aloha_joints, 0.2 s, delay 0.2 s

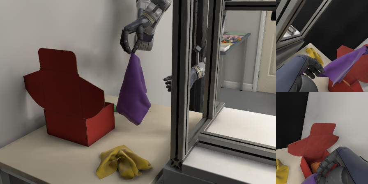R joints -28 38 -16 90 -37 -104 81, 539 -14 333, 35 12 -93, 64 -76 14, 0, tips 14 41 122, 20 55 125, 4 56 124, -12 52 122, -28 54 109. L joints 27 -34 -15 96 105 -31 -40, 397 75 177, 54 -82 -21, -83 -55 2, 49, tips 14 -15 124, 21 -79 125, 4 -79 126, -12 -80 122, -28 -81 110. Torso joints 742. Base. Camera 1452 559 549, -81 -49 -34, -51 86 -3
[0.464, -0.588, -0.264, 1.682, 1.838, -0.549, -0.704, 0.51, 0.014, -0.015, 0.124, 0.021, -0.079, 0.125, 0.004, -0.079, 0.126, -0.012, -0.080, 0.122, -0.028, -0.081, 0.110, -0.485, 0.657, -0.279, 1.574, -0.642, -1.818, 1.413, 0.00, 0.014, 0.041, 0.122, 0.020, 0.055, 0.125, 0.004, 0.056, 0.124, -0.012, 0.052, 0.122, -0.028, 0.054, 0.109, 0.742, 0.000, 0.000, 0.000]

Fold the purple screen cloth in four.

[0.420, -0.575, -0.416, 1.768, 1.502, -0.192, -0.445, 0.52, 0.015, -0.016, 0.124, 0.021, -0.079, 0.125, 0.004, -0.079, 0.125, -0.012, -0.079, 0.122, -0.028, -0.081, 0.110, -0.485, 0.655, -0.279, 1.574, -0.642, -1.816, 1.415, 0.00, 0.016, 0.046, 0.120, 0.021, 0.052, 0.124, 0.004, 0.056, 0.124, -0.012, 0.052, 0.122, -0.028, 0.054, 0.109, 0.743, 0.000, 0.000, 0.000]
